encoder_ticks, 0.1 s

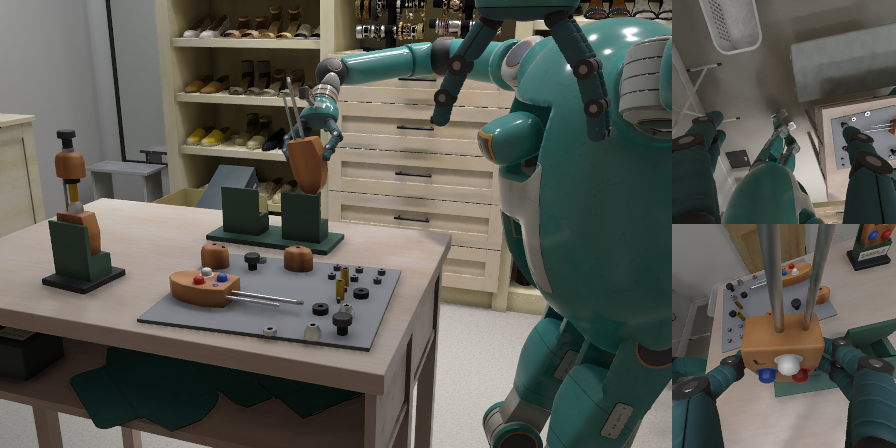R joints 49 89 -42 98 133 -56 41, 480 -303 190, 24 69 -68, 85 -49 -19, 67, tips 0 -44 145, 12 40 146, -12 40 146. L joints 107 113 -67 111 -62 111 -7, 301 437 381, -1 0 -100, 82 -58 -1, 126, tips 0 75 145, 12 -74 147, -12 -74 147. Torso joints 475. Base. Camera 508 1016 466, -6 -95 -31, -100 6 0
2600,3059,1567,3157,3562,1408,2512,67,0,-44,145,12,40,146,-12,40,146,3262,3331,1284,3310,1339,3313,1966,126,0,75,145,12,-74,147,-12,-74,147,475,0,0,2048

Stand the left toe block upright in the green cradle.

2503,3080,1614,3180,3636,1495,2297,52,0,-14,139,12,16,142,-12,17,142,3267,3334,1289,3310,1341,3318,1967,126,0,75,145,12,-74,147,-12,-74,147,473,0,0,2048
